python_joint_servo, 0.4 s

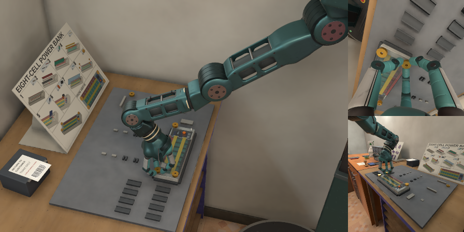R joints -32 50 23 13 -111 21, 455 262 57, 0 -1 -100, 98 21 0, 16, tips 0 -15 152, 15 8 152, -14 8 152. Torso joints 834. Base. Camera -82 1148 1267, 34 -64 -68, -88 -47 0
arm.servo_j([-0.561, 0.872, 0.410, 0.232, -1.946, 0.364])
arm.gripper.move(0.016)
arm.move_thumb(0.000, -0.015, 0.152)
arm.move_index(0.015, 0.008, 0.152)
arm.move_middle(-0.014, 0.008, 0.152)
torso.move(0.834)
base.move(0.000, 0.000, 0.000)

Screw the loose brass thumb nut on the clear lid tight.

arm.servo_j([-0.467, 0.589, 0.981, 0.662, -1.804, 1.286])
arm.gripper.move(0.001)
arm.move_thumb(0.000, -0.005, 0.147)
arm.move_index(0.001, 0.001, 0.145)
arm.move_middle(-0.002, 0.001, 0.146)
